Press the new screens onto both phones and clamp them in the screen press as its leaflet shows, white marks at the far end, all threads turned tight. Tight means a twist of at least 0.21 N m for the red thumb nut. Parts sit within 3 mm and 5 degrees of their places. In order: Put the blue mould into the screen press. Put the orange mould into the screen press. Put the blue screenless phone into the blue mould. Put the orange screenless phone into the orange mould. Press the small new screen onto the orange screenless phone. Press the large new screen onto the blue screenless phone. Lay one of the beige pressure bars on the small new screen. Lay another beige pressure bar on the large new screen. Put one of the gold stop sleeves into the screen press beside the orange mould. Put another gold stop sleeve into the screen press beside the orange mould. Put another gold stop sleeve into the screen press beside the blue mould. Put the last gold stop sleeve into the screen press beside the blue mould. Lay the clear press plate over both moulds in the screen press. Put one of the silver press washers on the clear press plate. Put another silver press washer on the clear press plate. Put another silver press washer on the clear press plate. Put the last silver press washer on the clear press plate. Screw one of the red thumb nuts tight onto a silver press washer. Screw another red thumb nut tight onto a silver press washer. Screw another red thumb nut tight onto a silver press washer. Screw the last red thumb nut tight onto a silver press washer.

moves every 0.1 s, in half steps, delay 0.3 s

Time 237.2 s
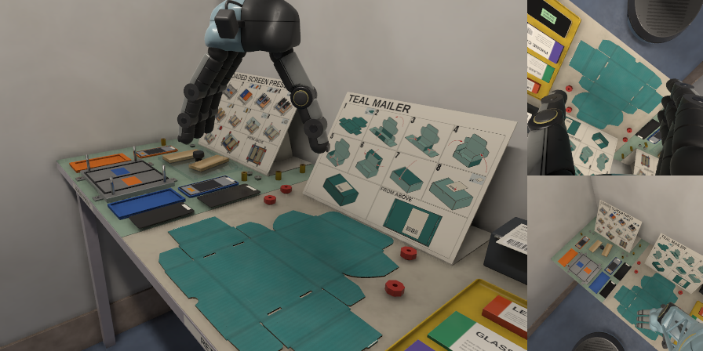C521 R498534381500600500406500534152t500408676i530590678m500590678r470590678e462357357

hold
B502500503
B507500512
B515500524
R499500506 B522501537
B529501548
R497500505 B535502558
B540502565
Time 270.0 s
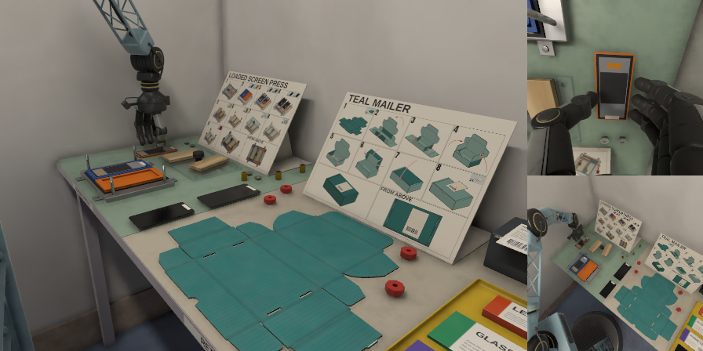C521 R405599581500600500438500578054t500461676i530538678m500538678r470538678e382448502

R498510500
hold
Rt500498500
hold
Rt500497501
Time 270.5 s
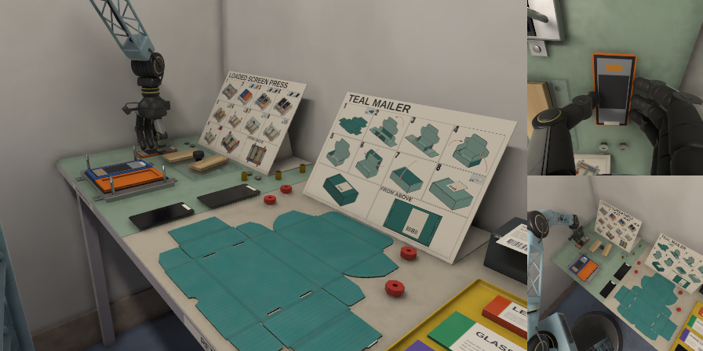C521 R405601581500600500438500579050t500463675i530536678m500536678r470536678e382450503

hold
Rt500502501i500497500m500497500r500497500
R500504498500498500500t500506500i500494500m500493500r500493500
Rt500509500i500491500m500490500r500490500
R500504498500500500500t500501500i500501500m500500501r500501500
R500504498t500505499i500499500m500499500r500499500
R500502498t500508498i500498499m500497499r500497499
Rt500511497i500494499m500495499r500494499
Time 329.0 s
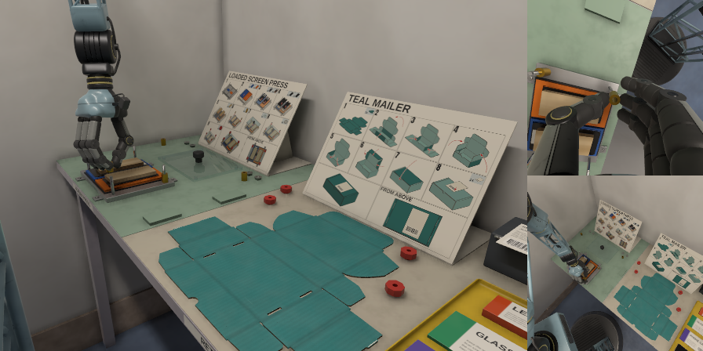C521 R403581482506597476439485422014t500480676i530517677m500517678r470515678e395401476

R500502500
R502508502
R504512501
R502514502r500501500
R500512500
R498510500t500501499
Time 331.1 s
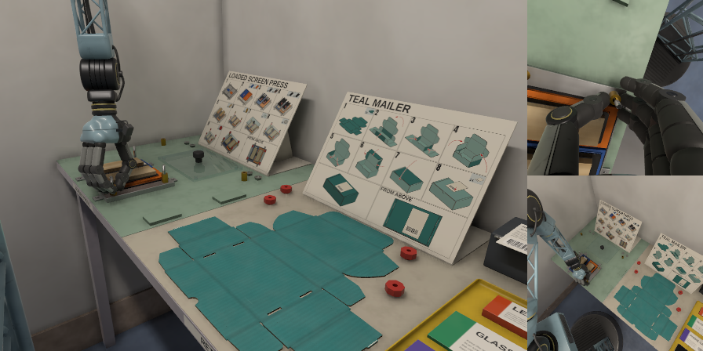C521 R403597482506597476439485422013t500480676i530516677m500517678r470516678e395415486

Rt500499500m500501500r500501500
R500500500500500500500i500501500
Rt500499500i500502500m500501500r500502500
Rt500498500m500501500r500502500
R500494500t500497500i500503500m500502500r500503500
R500484500t500493500i500505500m500506500r500506500
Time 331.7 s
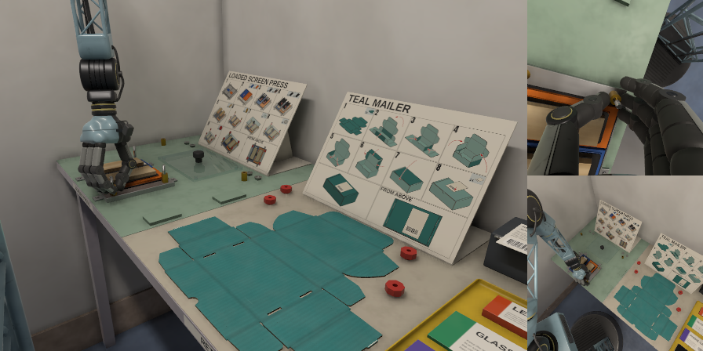C521 R403597483506597476439485422016t500479676i530517677m500518679r470516678e395415486

R502460500t500495500i500505500r500506500
R504440501500504500500t500497500i500504501
R522430508502512500500e524438451
R546436518504522501500e543448446
R583456532507536503500i500501500m500500499e570470449
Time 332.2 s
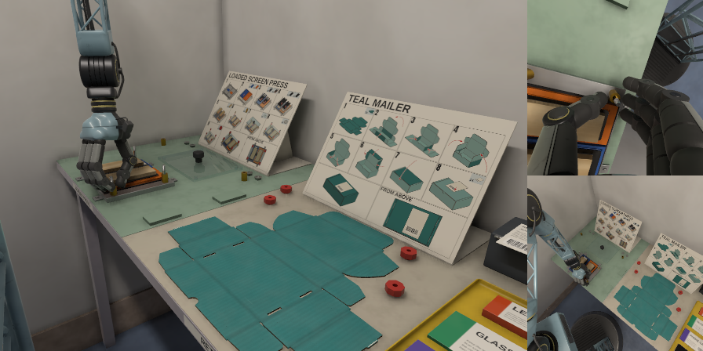C521 R404590483506597477438485423027t500474676i530522677m500524679r470523678e396409482

R611478543509548503500e593494453
R633492553510558500500
R644498557512562498500
R649498559512562498500
R649500559511562496500
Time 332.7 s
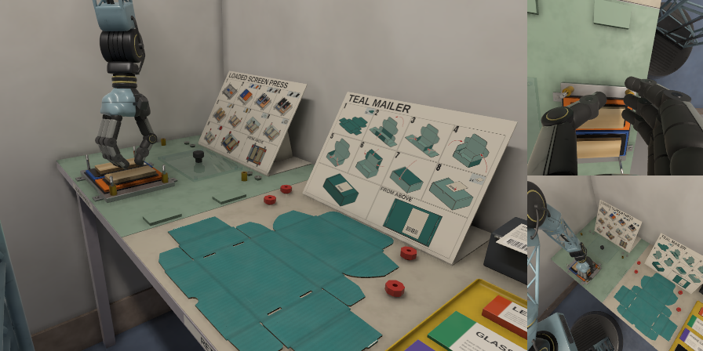C521 R425581491498598482416489447027t500474676i530524678m500524678r470524678e413403470

R649500561511562494500
R645502559511562494500
R640504558511562492500e541544501
R636510555510560490500e531550513
R608530546508550490500e524558520
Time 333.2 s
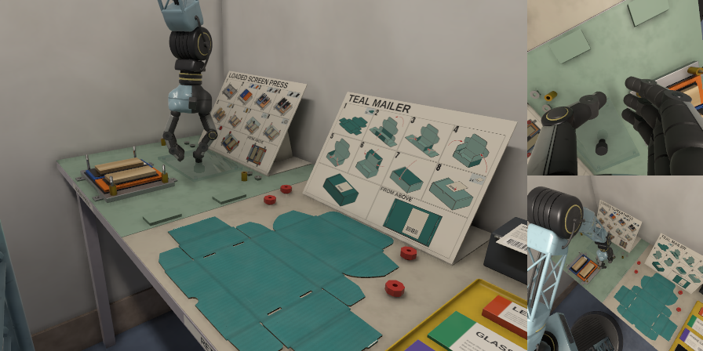C521 R458581505495600492400494492027t500474676i530524678m500524678r470524678e433412463

R579548533507538493500
R542550517503522495500
R518534509
R500518502501500496500
hold
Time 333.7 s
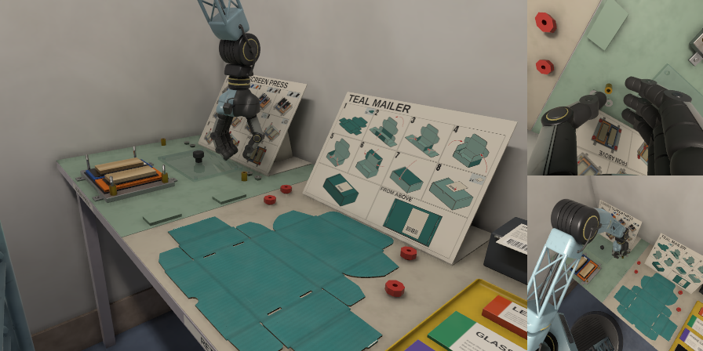C521 R486587517498600500406498535027t500474676i530524678m500524678r470524678e441426467

hold
hold
hold
hold
R498510500t500498500i500502500m500501500r500502500
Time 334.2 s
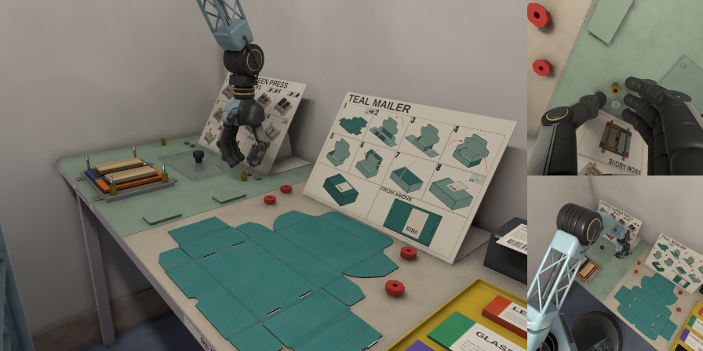C521 R487591517500600500407500537027t500474676i530524678m500524678r470524678e440428468

R498522500m500502500r500503500
R498532500t500498500i500502500
R500534502
R500532500
R500528500
R500518500
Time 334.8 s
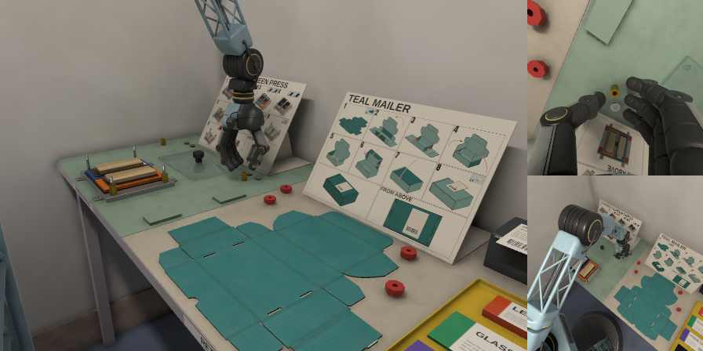C521 R487595517500600500407500536031t500472676i530526678m500526678r470526678e441432469

R500514500
R500506500
hold
hold
hold
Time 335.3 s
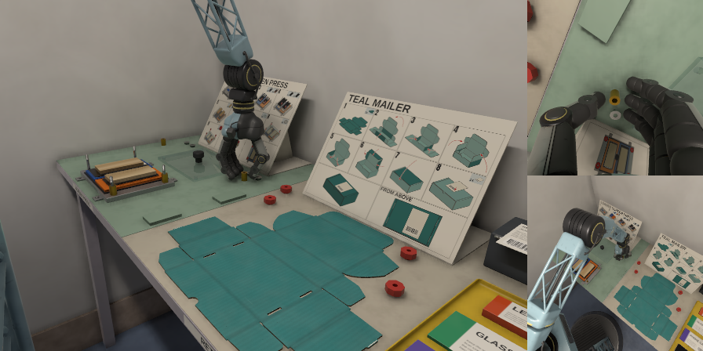C521 R487601517500600500407500536031t500472676i530526678m500526678r470526678e442436470

hold
Rt500504500i500496500m500497500r500497500
Rt500505500i500495500m500496500r500494500
Rt500505500i500495500m500496500
Rt500505500i500495500m500496500
Rt500505500i500495500m500496500r500496500
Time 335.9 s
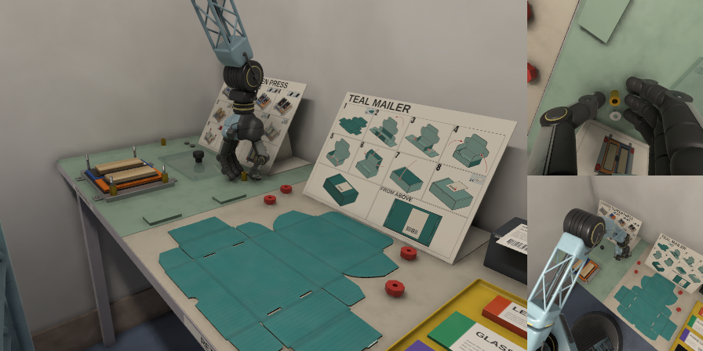C521 R487601517500600500407500536027t500474676i530524678m500524678r470524678e442436470

Rm500496500r500496500
Rt500501500i500499500m500500501r500500501
Rt500504499i500498500m500498500r500499500
R500498500t500501500i500499500m500498500r500499500
R496492501500502500500t500503499i500498499
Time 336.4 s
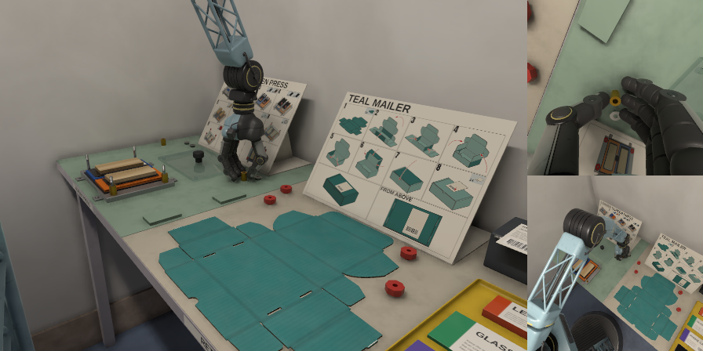C521 R487601517500600500407500536016t500480676i530518678m500519678r470518678e442436470

R487478504500510500500t500506498i500497499m500497499r500497499
R469462510500520500500t500507498i500497499m500496499r500496499
R435446522500542500500t500505498r500497499
R402436534500560500500
R377438540500572500500t500502500m500496499e381436548
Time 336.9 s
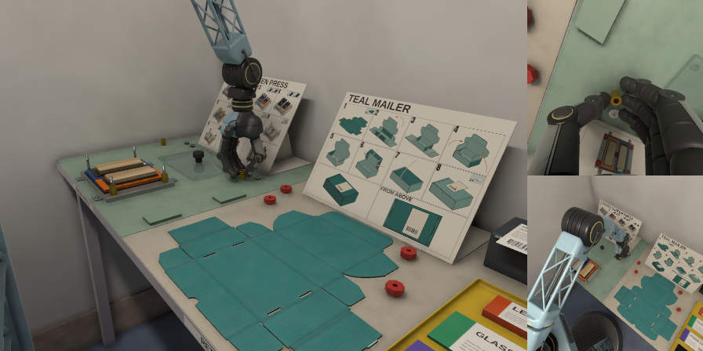C521 R485597518500600500410500543013t500483675i530515677m500519678r470516677e440432471

R369446542498574500500t500500501i500500501m500497499r500501501e371446550
R368460544498576502500i500501501e370460548
R368472544498576502500
R368484544498574502500t500500499r500501500
R366494544498574500500m500498499
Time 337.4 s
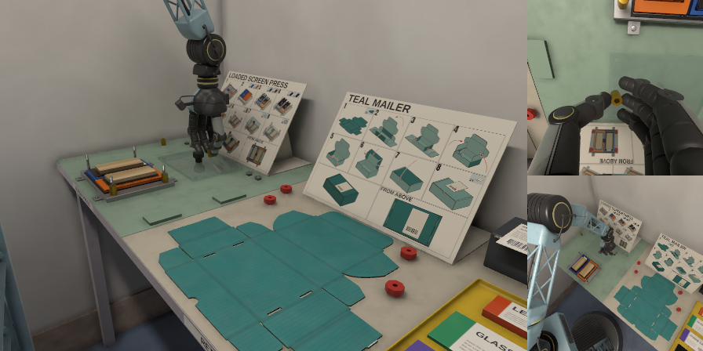C521 R456583528500600500450500586014t500482676i530514678m500519679r470516678e412417481

R367500542500574500500i500501500
R368500544500574500500
R371500541500574500500t500501500
R377500540498572500500e369518519
R391500536500566500500t500502500i500499500e380520511
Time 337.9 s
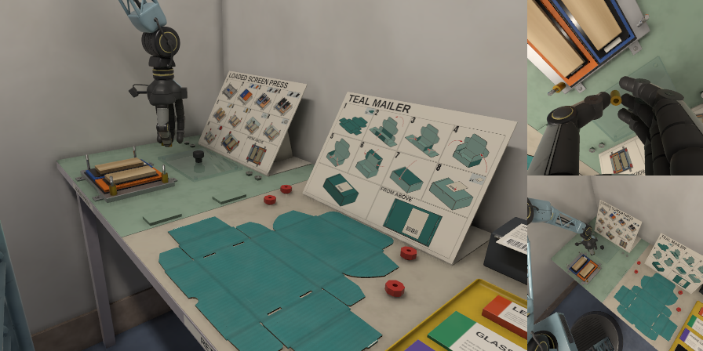C521 R422581539500600500513500599014t500481676i530515678m500519678r470517678e380416490

R423498526500550500500
R458500514500530500500
R487500504500512502500t500501500
Ri500501500
R500500500
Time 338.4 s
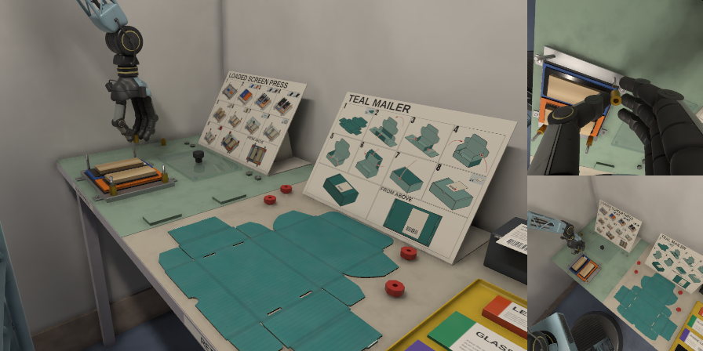C521 R399581546501600500558500581014t500481676i530515678m500519678r470517678e354420493

hold
hold
R496506503
R494510503
R494514503
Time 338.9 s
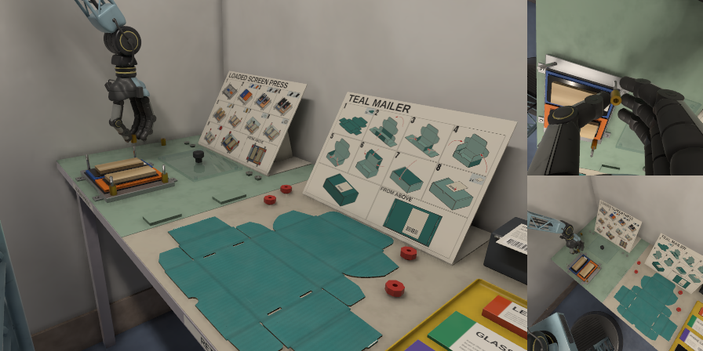C521 R399581547500600500559500580014t500481676i530516678m500519678r470517678e355420493

R500512500
R504512497
R504510497
R500510498
R498512500
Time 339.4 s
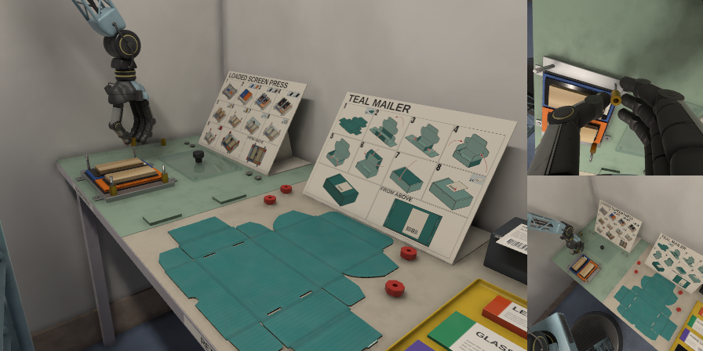C521 R398584547500600500559500580014t500481676i530516678m500519678r470517678e355422494

R498520500
R500528500
R500536498m500499500
R500536500
R500534500
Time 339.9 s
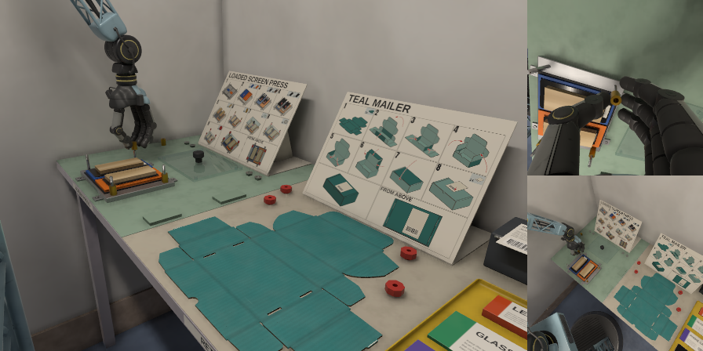C521 R398590547500600500559500581014t500481676i530516678m500519678r470517678e356425495

R500526500
R500518500
R500512500
R500508500
hold
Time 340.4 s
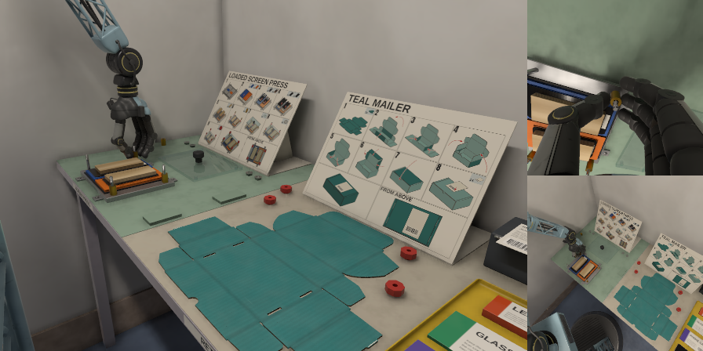C521 R398597547500600500559500581015t500481676i530516678m500519678r470517678e358430498

hold
hold
Rt500501500
Rt500500499m500499500
Rt500499500i500501500m500501500r500501500
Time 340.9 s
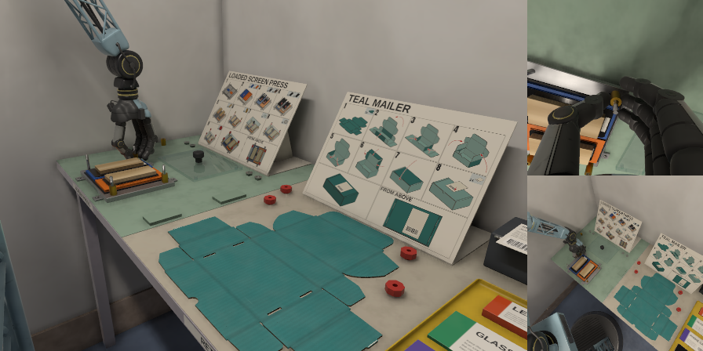C521 R398598547500600500559500581015t500481676i530516678m500519678r470517678e358431498

hold
Rt500498500i500502500m500502500r500502500
R500498500i500502500m500502500r500502500
R500490500t500494500i500506500m500505500r500505500
R500480500500494500500t500492500i500509500m500508500r500509500
R500458500500474498500i500508500m500506500r500507500
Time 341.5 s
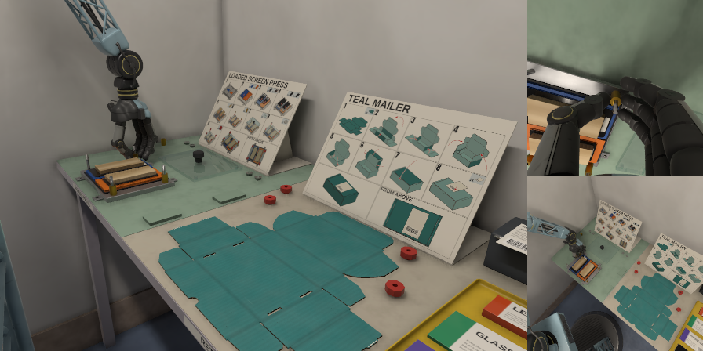C521 R398597547500600500559500581017t500480676i530517678m500520679r470518678e358431498

R500440500500450498500m500502500
R500440500500422498500e516446477
R502458498500400498500e529458481
R500482500499386496500e542472486
R500494502499382496500e553478489
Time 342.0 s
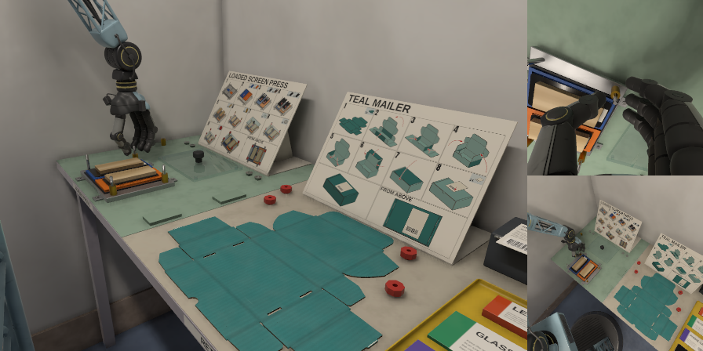C521 R398588547501600500539499592032t500472676i530526678m500527679r470526678e360422494

R501500506499382496500
R503498518502384498500
R507500552502384500500
R514500587502384500500
R519502620502388500500e566558519
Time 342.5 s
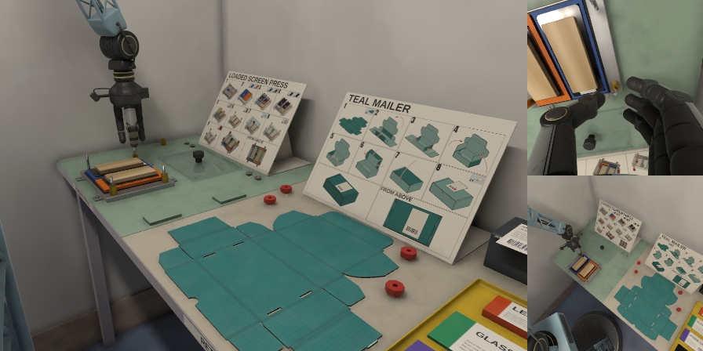C521 R398584548503600502435500576032t500472676i530526678m500526679r470526678e373417491

R523500638504394499500
R522498634504404499500
R520498622504416501500
R516500615504422501500
R514510603504432501500
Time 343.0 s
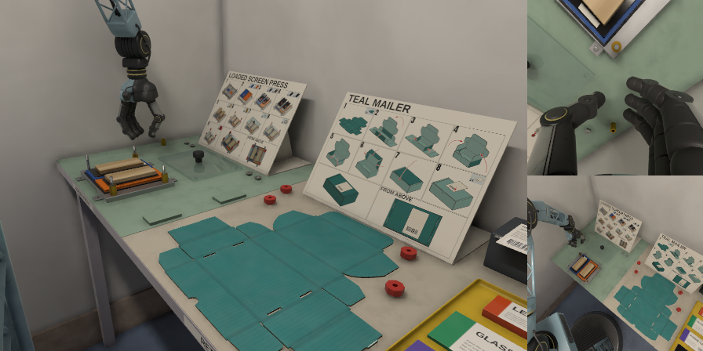C521 R403584577500600504400500491032t500471676i530526678m500526679r470526678e390431495

R512522591504444501500
R512530565504462501500
R506530535
R500522512502494500500
R496510503502500500500
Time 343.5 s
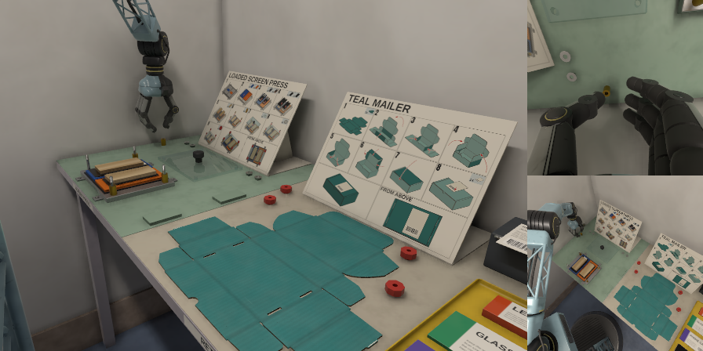C521 R406587600496600504419499442032t500471676i530526678m500526679r470526678e398458500

hold
hold
hold
R500512500
R500524500
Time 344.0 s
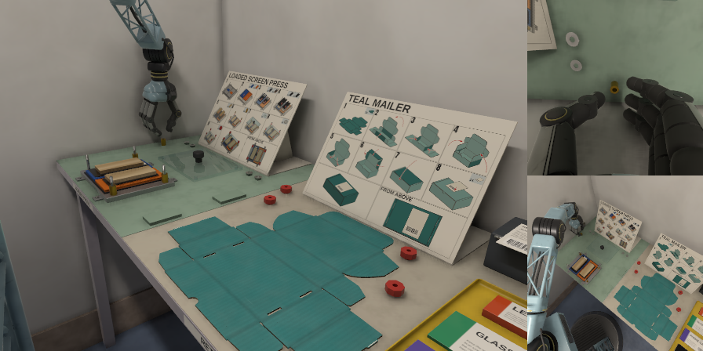C521 R407591603496600505421500438031t500471676i530526678m500526679r470526678e398462501

R500534500
R500532502
R500532500
R500528500
R500520500
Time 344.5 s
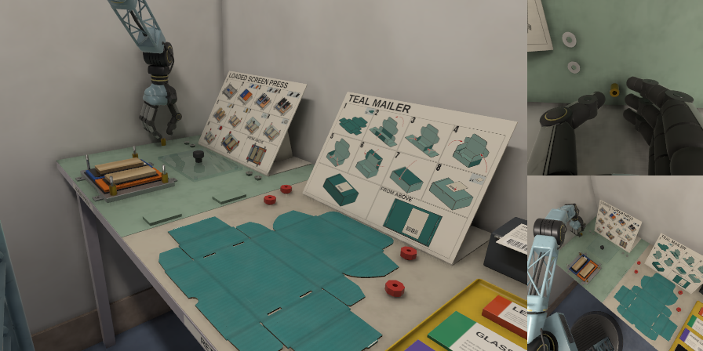C521 R407595603496600505421500438031t500471676i530526678m500526679r470526678e397467502

R500514498
R500506500
hold
hold
hold
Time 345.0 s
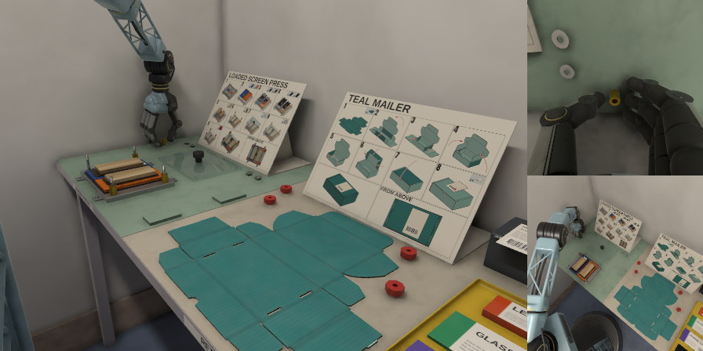C521 R407601603496600505421500438031t500471676i530526678m500526679r470526678e397471502

Rt500504500i500496500m500495500r500497500
R500500500500498500500t500506500i500495500m500494500r500495500
Ri500495500m500494500
R500500500500500500500t500506500i500495500m500494500r500495500
Rt500505500i500495500r500495500
Rt500501499i500499500m500499499r500501500
